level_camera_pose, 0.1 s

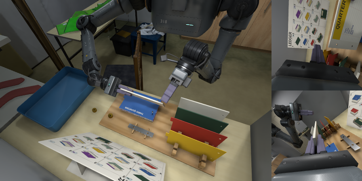R -67 520 419, 90 2 -44, -39 49 -78, 10. L 84 445 317, -54 65 -54, 30 74 60, 0. Base. Camera 704, -6 77 64, 100 7 0
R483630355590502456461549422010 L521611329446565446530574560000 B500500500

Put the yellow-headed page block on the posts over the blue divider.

R480631357590503456464563431000
